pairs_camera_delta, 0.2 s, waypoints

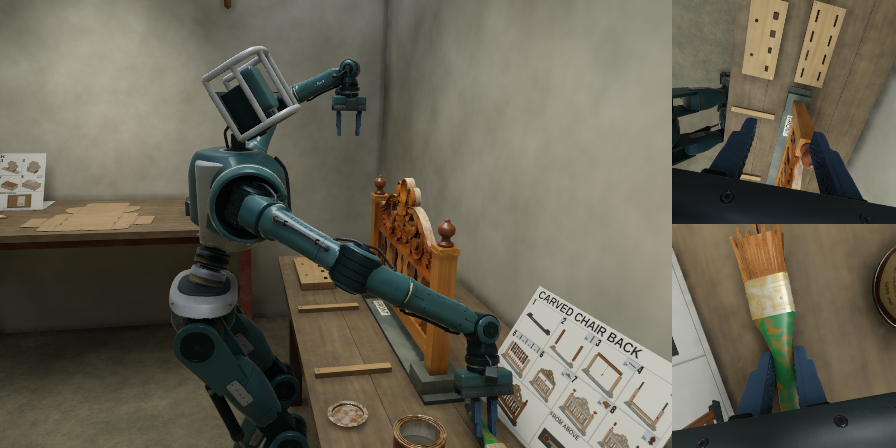R 307 423 1036, 3 100 -4, -99 2 -15, 20. L 42 -317 1736, -2 96 26, 98 -3 18, 54. Base. Camera 1419, 2 -96 -27

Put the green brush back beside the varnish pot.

R: position x=+0 y=+0 z=+0 rotation rx=-0.1 ry=-0.1 rz=-0.1 grip=-20 | base forward=+0 left=+0 turn_left=+0.0
